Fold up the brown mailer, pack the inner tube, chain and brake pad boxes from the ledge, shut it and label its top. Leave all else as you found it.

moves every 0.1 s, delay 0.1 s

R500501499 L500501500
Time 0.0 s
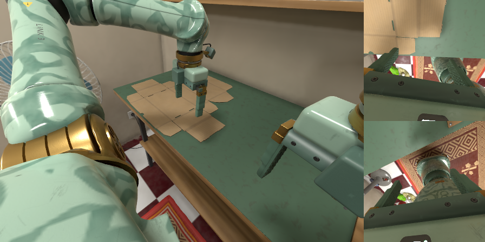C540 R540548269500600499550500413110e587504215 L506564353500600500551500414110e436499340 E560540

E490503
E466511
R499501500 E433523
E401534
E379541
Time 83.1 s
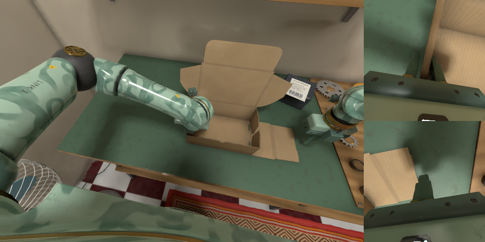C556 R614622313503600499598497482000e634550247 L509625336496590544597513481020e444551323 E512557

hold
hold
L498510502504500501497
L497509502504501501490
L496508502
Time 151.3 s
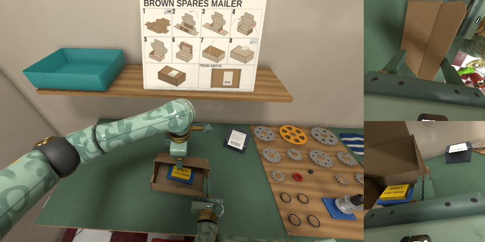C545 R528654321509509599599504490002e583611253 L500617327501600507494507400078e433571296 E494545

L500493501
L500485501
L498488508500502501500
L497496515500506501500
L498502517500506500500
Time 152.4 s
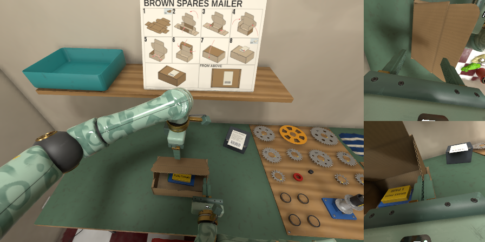C545 R527654320508509599600503491002e583611253 L499613334501600506485506401078e434568298 E494545

L505521483501492499500e498516492
L503524487501494500500
L501522495500498500505
L501519498499500500500
L501517497498500500505
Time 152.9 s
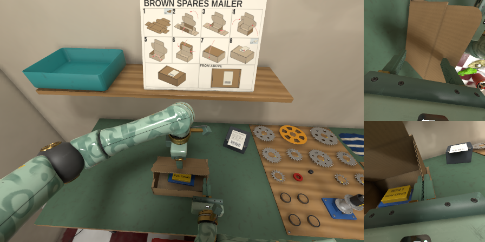C545 R527654320508509599600503491002e583611253 L500624330501600507494507400083e435575294 E494545

R501502500499501501500 L500516495497500500500
L500517493497500500505
L499519493497500500500
L499519492497500500505
L499520492496500501500
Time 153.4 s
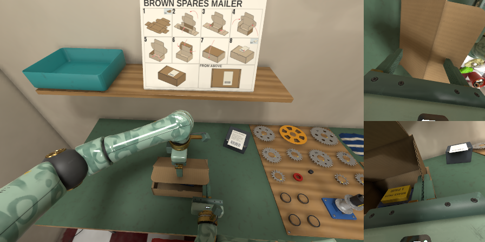C545 R527654320508509599600503491002e582611253 L500631327501600501494501400097e435579292 E494545

L500521495496500501506
L500522499497500500500
L500521504496500500500
L500521508490500501500
L501522509485500502493
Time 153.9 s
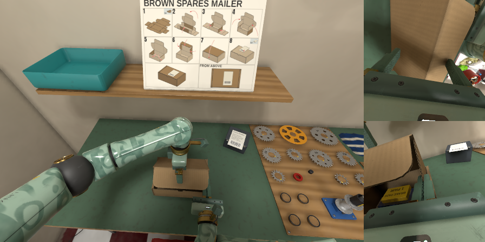C545 R528654320509510599600503491002e582611253 L500641327500600491494491401103e443581291 E494545

L501518508492500501500
L501512507502500499497
L500507505
R499500499500500501511 L499504504
R500502499
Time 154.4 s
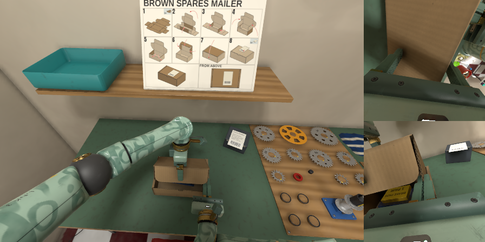C545 R528654321509510599599503490002e583611253 L500647330499598481494481402094e449580291 E494545

R500503497501500500511
R499504489e500501497
R499505479e501501492 L500502501502500500497
R501505473 L500504501505500500500
R503503471500500500515 L500506500508500499496
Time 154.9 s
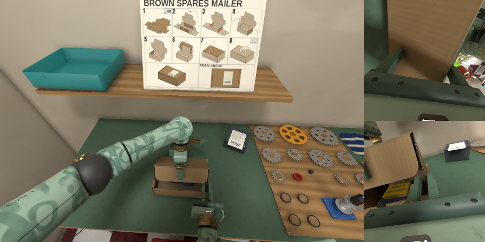C545 R528655314509510599599504491015e583611249 L500647330499598483494483402091e448581291 E494545

R512497469 L500508498510500499500
R519491471 L500510498511500499500
R515494482 L499511498512500499500
L499512497512500499500
R500500501 L499512497510500499500
